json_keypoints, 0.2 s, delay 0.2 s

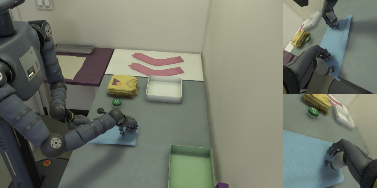R 526 31 16, -3 2 -100, 41 91 1, 26, tips 15 27 125, 21 68 125, 4 67 126, -13 68 122, -27 70 109. L 322 -19 17, 2 -2 -100, -74 -68 0, 26, tips 15 -27 125, 21 -67 125, 4 -67 126, -12 -68 122, -28 -70 109. Base. Camera 718 -981 1042, -9 79 -60, 99 12 1
{"right": {"points": [529.3, 28.0, 136.3, 516.4, 9.7, 16.2, 535.0, 51.6, 16.6], "thumb": [14.8, 26.6, 124.8], "index": [21.1, 67.6, 125.3], "middle": [4.0, 67.4, 125.5], "ring": [-12.9, 67.6, 122.0], "little": [-27.2, 70.3, 108.9]}, "left": {"points": [319.4, -16.5, 136.5, 305.4, -34.4, 16.4, 339.1, -3.5, 16.6], "thumb": [15.1, -26.5, 125.1], "index": [21.2, -67.3, 125.0], "middle": [4.0, -67.4, 125.7], "ring": [-12.4, -68.0, 121.5], "little": [-27.5, -69.8, 109.5]}, "base": [0.0, 0.0, 0.000]}

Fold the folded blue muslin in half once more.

{"right": {"points": [527.1, 26.5, 152.9, 512.6, 9.0, 32.7, 535.5, 50.7, 33.3], "thumb": [14.8, 25.6, 124.8], "index": [21.2, 67.6, 125.3], "middle": [4.1, 68.0, 125.2], "ring": [-12.8, 67.6, 122.0], "little": [-27.1, 70.4, 108.9]}, "left": {"points": [319.2, -12.8, 153.6, 304.2, -30.1, 33.5, 341.1, -1.6, 33.9], "thumb": [15.0, -26.0, 124.0], "middle": [3.8, -67.5, 125.3], "ring": [-12.3, -67.5, 121.5], "little": [-27.5, -69.4, 109.5]}, "base": [-0.1, 0.0, 0.000]}
